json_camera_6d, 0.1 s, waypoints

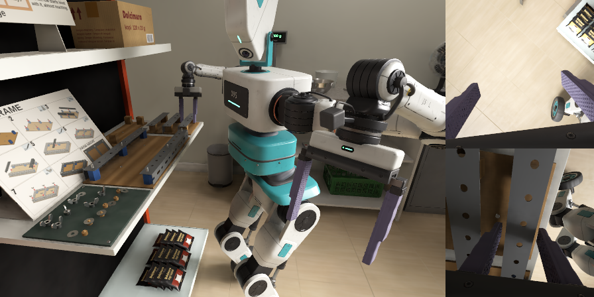R -177 -144 1313, -2 99 16, 99 5 -14, 55. L 181 145 445, -18 96 23, -67 -29 68, 128. Base. Camera 435, -1 -92 -40
{"right": {"position": [-0.177, -0.144, 1.313], "rotation": [0.144, -0.158, 0.977, 0.989, 0.046, -0.138], "gripper": 0.055}, "left": {"position": [0.181, 0.145, 0.445], "rotation": [-0.715, 0.030, -0.698, -0.675, -0.291, 0.679], "gripper": 0.128}, "base": [0.000, 0.000, 0.000]}

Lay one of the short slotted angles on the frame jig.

{"right": {"position": [-0.176, -0.134, 1.317], "rotation": [0.148, -0.175, 0.973, 0.989, 0.051, -0.141], "gripper": 0.055}, "left": {"position": [0.182, 0.145, 0.445], "rotation": [-0.715, 0.028, -0.698, -0.674, -0.292, 0.678], "gripper": 0.128}, "base": [0.000, 0.000, 0.000]}
